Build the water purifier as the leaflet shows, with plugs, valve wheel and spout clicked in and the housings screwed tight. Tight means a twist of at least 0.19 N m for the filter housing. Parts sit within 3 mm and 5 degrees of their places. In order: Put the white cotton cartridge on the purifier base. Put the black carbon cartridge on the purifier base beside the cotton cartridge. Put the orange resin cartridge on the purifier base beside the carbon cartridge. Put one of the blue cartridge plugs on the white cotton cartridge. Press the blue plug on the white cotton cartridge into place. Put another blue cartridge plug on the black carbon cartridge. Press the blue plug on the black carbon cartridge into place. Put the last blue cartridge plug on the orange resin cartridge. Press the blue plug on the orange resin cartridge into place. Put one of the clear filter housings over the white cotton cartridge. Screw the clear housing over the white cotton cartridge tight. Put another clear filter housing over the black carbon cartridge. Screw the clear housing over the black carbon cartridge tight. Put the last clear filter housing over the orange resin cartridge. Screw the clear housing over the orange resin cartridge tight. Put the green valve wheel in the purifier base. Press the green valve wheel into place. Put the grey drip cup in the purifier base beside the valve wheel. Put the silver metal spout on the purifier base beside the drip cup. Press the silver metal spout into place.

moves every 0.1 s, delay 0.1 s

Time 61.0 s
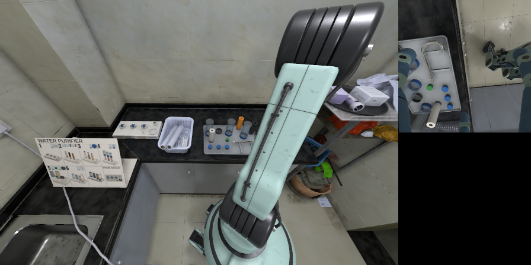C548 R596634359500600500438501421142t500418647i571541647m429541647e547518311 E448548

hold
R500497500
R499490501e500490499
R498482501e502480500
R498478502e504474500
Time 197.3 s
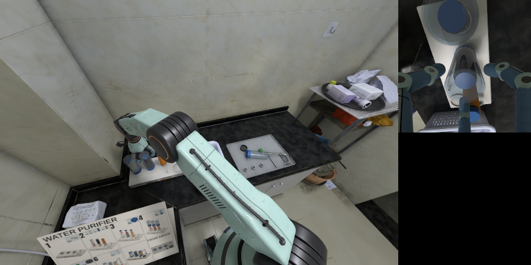C548 R421663355500600500542500591064t500460646i534520646m465520647e483565306 E484548

R500500500500445500500
R500500500500445500500
R500500500500446500500
R500500500499445500500
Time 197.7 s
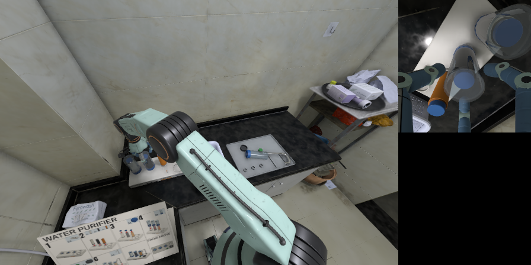C548 R421663355500600501451500587064t500460646i534520646m465520647e483565305 E484548

R500500500499446500500
R500501500500446500500i502499501
R500501500500445500500
R500500500500445500500
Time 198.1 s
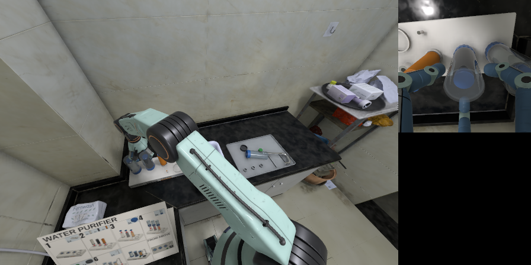C548 R422663355500600500403500524064t500460646i535520646m465520647e483565306 E484548

R500500500500445500500
R500500500500446500500
R500500500500446500500
R500500500500445500500
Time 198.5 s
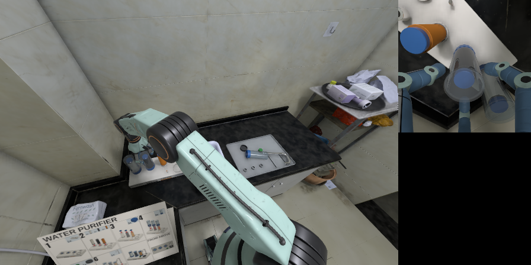C548 R421663355500600500417500445064t500460646i535520647m465520647e483565306 E484548

R500500500500445500500
R500500500500445500500
R500500500500445500500
R500501499500445500500
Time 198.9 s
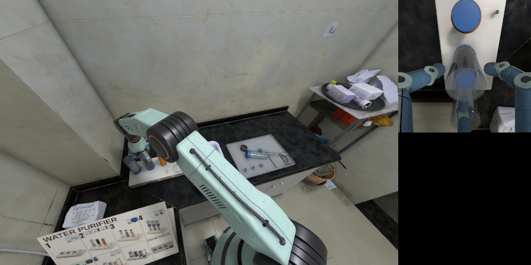C548 R421663355500600500485500401064t500460646i535520647m465518647e483565305 E484548

R500501499500445500500
R500500500500449500500
R500500500500469500500
R500500500500489500500
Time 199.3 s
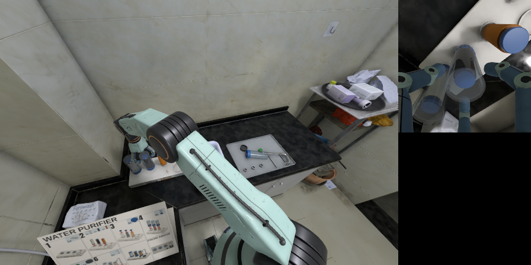C548 R421663355500600500557500418064t500460646i535520647m465520647e483565305 E484548

hold
hold
Rt500505501i494497500m506497500
Rt500511501i489494500m510494500
Rt500505500i495498499m504498499
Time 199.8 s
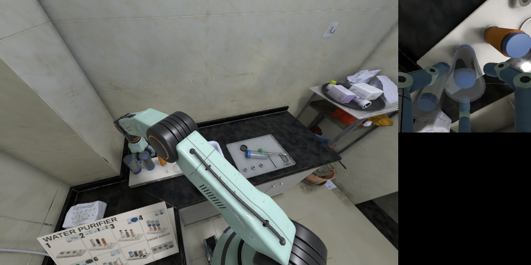C548 R422663355500600500560500420059t500463647i533518647m468519647e483565305 E484548

Rt500505499i493496498m507496498
R500500500t500509497i486492495m514492495
Rt500515495i480488492m521488492
Rt500515495i480489492
hold
Rm519489492
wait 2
R500499500500523500500
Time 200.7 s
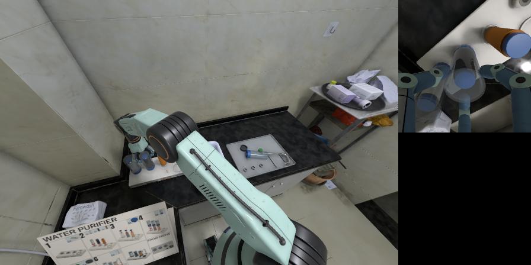C548 R422663355500600500560500420050t500467646i529516646m471516646e483565305 E484548

R500499500500546500500
R500499500500554500500
R500499500500554500500
R500499500500555500500
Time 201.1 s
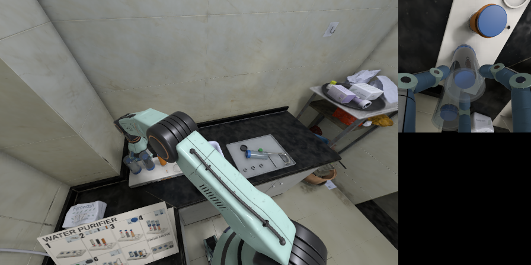C548 R422663355500600500510500401050t500467646i529516646m472516646e483565305 E484548

R500499500500555500500
R500499500500554500500
R500499500500555500500
R500499500500555500500
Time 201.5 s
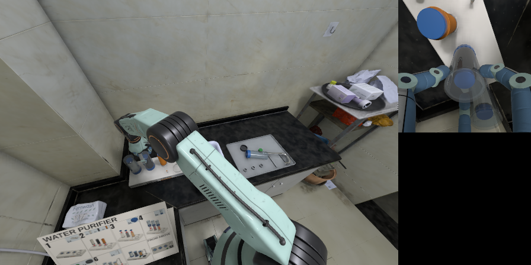C548 R422663355500600500427500432050t500467646i529516646m472516646e483565305 E484548

R500499500500555500500
R500499499500554500500
R500499499500555500500
R500499500500555500500
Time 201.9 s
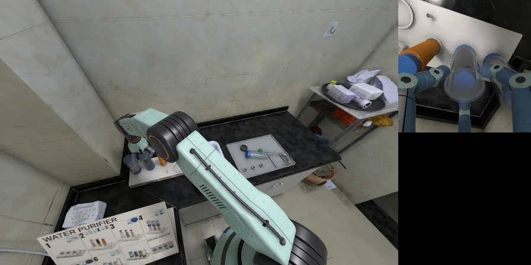C548 R422663355500600500400500498050t500467646i529516646m472516646e483565305 E484548

R500499500500555500500
R500499500500555500500
R499499500500555500500
R499499499500554500500
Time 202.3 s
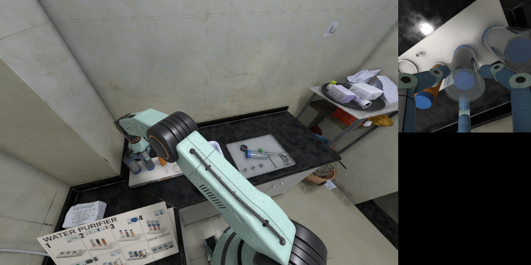C548 R422664355500600500439500579050t500467646i529516646m472516646e483565306 E484548

R500499499500554500500
R500499500500555500500
R499499500500556500500
R499498500500555500500
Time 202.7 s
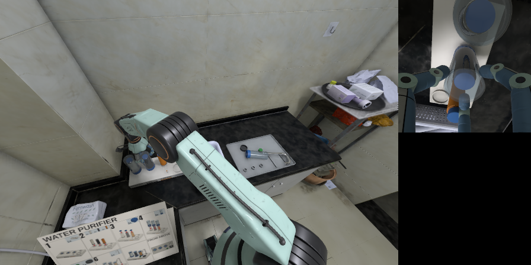C548 R422664355500600500517500598050t500467646i529516646m471516646e483565306 E484548

R500498500500554500500
R500499500500555500500
R499499500500555500500
R499498500500555500500
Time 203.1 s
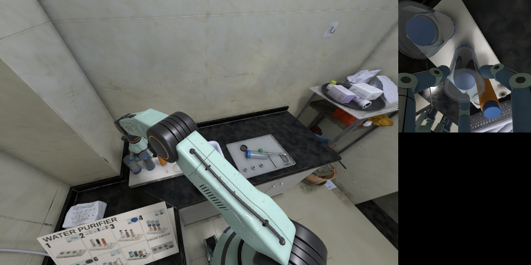C548 R422664355500600500578500562050t500467646i529516646m471516646e483565306 E484548

R500498500500555500500
R500498500500555500500
R500498500500551500500
R500498500500532500500
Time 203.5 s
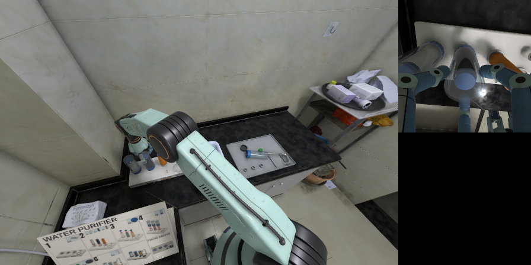C548 R422664355499600500597500475050t500467646i529516646m471516646e484565306 E484548

R499498500500511500500t500511497i485493495m515491495
Rt500504499i495498499m505497499
R500498500t500499500i501500500m499500500
Rt500496500i502501500m497501500
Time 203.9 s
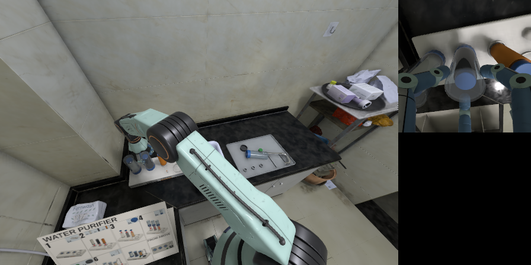C548 R421664355499600500590500457051t500467647i530517647m471517647e483565306 E484548

Rt500495500i504502500m496502500
Rt500494500i505503500m495503500
Rt500496500i504502500
Ri502501500m498501500
